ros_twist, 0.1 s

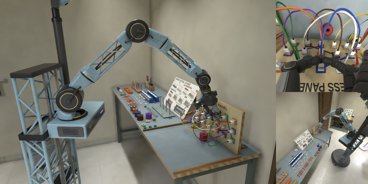R 875 243 187, 32 19 -93, -44 90 4, 2, tips 0 -16 158, 30 125 156, 0 10 160, -30 125 157. Base. Camera 555 -996 719, -12 95 -29, 99 11 -4

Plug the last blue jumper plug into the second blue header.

twist: {linear: {x: 0.027, y: 0.013, z: 0.000}, angular: {x: 0.00, y: 0.00, z: 0.00}}
gripper: {position: 0.000}
thumb: {thumb_x: 0.000, thumb_y: 0.077, thumb_z: -0.065}
index: {index_x: 0.000, index_y: -0.022, index_z: 0.017}
middle: {middle_x: 0.000, middle_y: -0.108, middle_z: -0.115}
ring: {ring_x: 0.000, ring_y: -0.032, ring_z: 0.027}
cmd_vel: {linear: {x: 0.000, y: 0.000}, angular: {z: 0.00}}
